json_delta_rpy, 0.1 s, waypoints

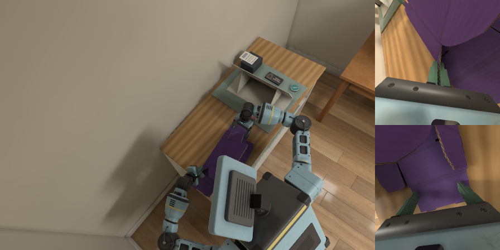R 540 -341 17, -3 31 -95, 100 10 0, 95. L 537 25 44, 14 -70 -70, -64 47 -60, 3. Base. Camera 122 207 1562, 41 -20 -89, -68 -72 -16

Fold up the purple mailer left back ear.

{"right": {"position": {"x": -1.0, "y": -0.5, "z": -15.9}, "rotation": {"roll": 0.0, "pitch": -0.1, "yaw": 0.7}, "grip": 0.87}, "left": {"position": {"x": -2.3, "y": -6.1, "z": -0.6}, "rotation": {"roll": 5.6, "pitch": -4.0, "yaw": -7.0}, "grip": 0.00}, "base": {"forward": 0.0, "left": 0.2, "turn_left": 0.0}}
